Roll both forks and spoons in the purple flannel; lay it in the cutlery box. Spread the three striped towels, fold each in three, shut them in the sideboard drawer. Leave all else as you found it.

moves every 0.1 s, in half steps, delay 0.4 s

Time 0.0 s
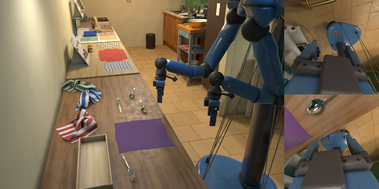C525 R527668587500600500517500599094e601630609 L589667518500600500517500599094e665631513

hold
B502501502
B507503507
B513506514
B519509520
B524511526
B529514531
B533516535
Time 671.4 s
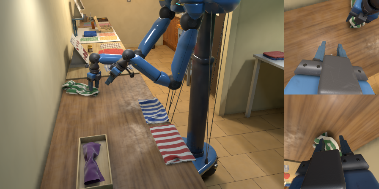C525 R411671637485598510445500416050e492619666 L444642596442579520532500595040e546639585

R503502500498504499460
R507508500498508496460
R513514502495514494460
R520518503490522490500
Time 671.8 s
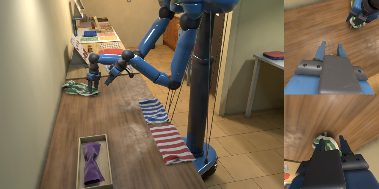C525 R411670637485598510445500416050e492619666 L444642596442579520532500595040e546639585

R523524502490528487466
R519528502488530486500
R512532501487530488500
R504536501488528489500
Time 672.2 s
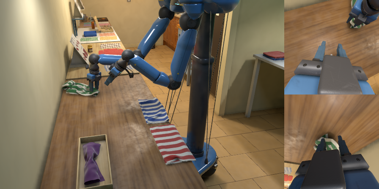C525 R413672637488599508440500420034e492620666 L444642596442579520532500595040e546639585

R498536503487524490500
R495530506489522492500
R493518512494514495500
R490506517
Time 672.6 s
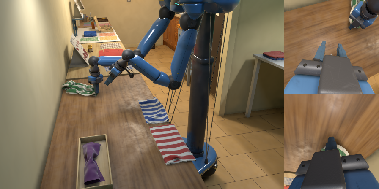C525 R417679637499600500424500436000e491620668 L444642596442579520532500595040e546639585

R490500520
R491500518
R492502514
R494504508
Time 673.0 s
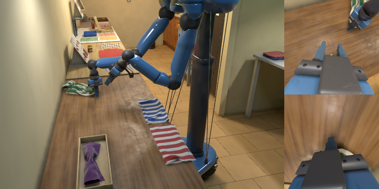C525 R416685639505600493414500448000e488618670 L444642596442579520532500595040e546639585

R496506505
R499506502
R500504500
R502506501
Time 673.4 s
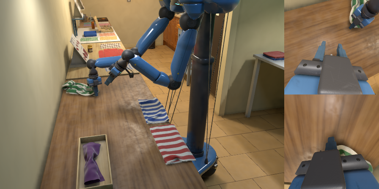C525 R414686643505600493414500448000e486617672 L444642596442579520532500595040e546639585

hold
hold
hold
R504506498
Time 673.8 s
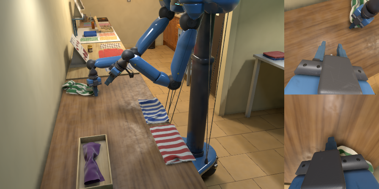C525 R413687643505600493414500448000e486617672 L444642596442579520532500595040e546639585

R508506493
R514506485
R518506479
R522506474
R527506470
R528506469
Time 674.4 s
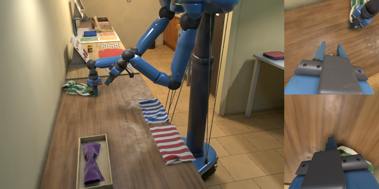C525 R414687643504600493414500448000e486617672 L444642596442579520532500595040e546639585

R527506470
R527506470
R526506469
R527506468
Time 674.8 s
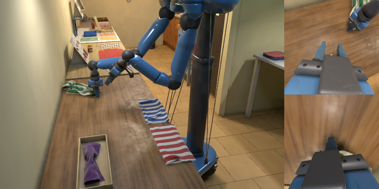C525 R418687637504600493414500448000e489619670 L444642596442579520532500595040e546639585

R527506470
R525506474
R522506477
R516506482
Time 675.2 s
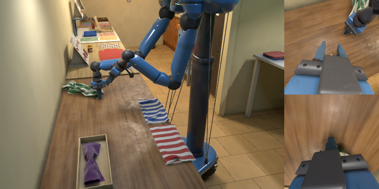C525 R423687631504600493414500448000e493621668 L444642596442579520532500595040e546639585

R511506488
hold
hold
hold
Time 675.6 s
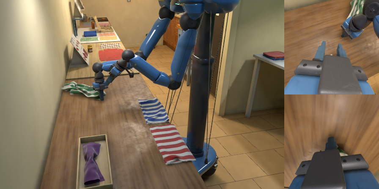C525 R427687625504600493414500448000e496622666 L444642596442579520532500595040e546639585

hold
R503500500498498499500
R503492500498496499500
R500480500498492499500
R500470500498488499500
R499470502497482498500
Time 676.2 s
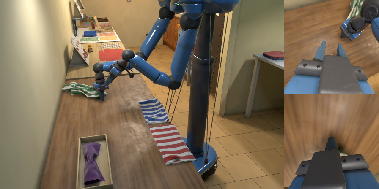C525 R428687623504600493414500448000e496623665 L444642596442579520532500595040e546639585

R499474504497476498500
R499484502498482499500
hold
hold
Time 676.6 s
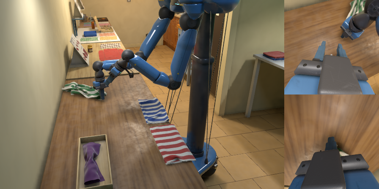C525 R429683623505600492418500443000e496623666 L444642596442579520532500595040e546639585

hold
R501490506500486500540
R500482510500470497540
R498484513500464497540
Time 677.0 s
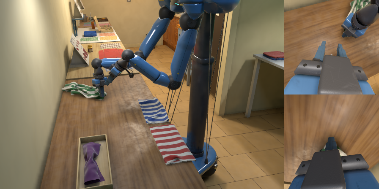C525 R428679624507599491425500434000e495622666 L444642596442579520532500595040e546639585

R498488513498464499540
R499492514497466498540
R498498516498466496527
R497502520500464497500
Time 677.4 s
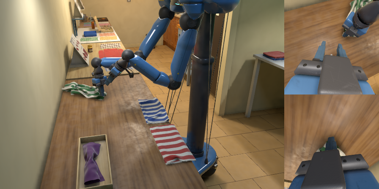C525 R428677625509599492433500426000e494621666 L444642596442579520532500595040e546639585

R498504523500464497500
R499508522500466497500
R500510517500468497500
R500512510500480497500
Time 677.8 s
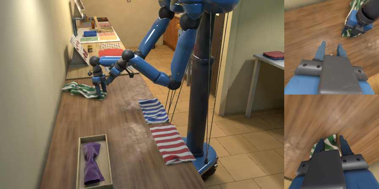C525 R428676629514599494459500409056e492620667 L444642596442579520532500595040e546639585

R499514504500492500500
R499514502
R502518501
R502520501
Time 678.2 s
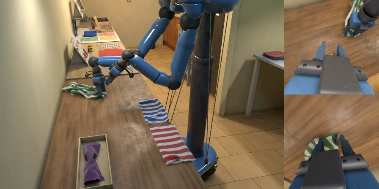C525 R427677633517599497481500402056e491619667 L444642596442579520532500595040e546639585

R500522500
R499522502
R500520500
R500514500
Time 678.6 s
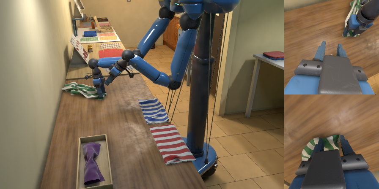C525 R427682633517599498485500401056e490619667 L444642596442579520532500595040e546639585

R500508500
R500506500
hold
hold
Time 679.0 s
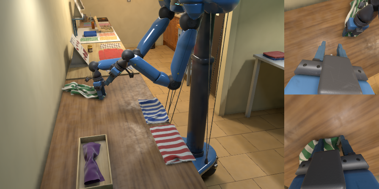C525 R427686634517599498485500401056e490619667 L444642596442579520532500595040e546639585

hold
R502496501
R502488501
R500484500
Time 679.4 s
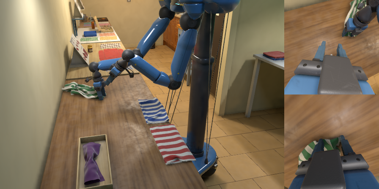C525 R427687633517599498485500401056e490618667 L445642596442579520532500595040e546639585

R500486503
R501492508
R503498512
hold
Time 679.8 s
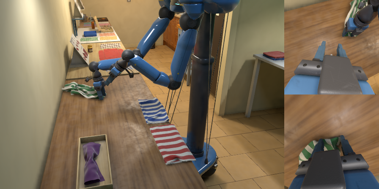C525 R427685634517599498485500401056e490619667 L444642596442579520532500595040e546639585

R500500503
hold
hold
hold
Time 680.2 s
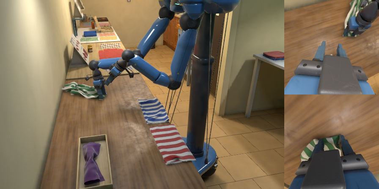C525 R428684635517599497485500401056e491620668 L444642596442579520532500595040e546639585

R502500501500500500488
R502502501
R500506500
R500508500
R500508500
R500508500
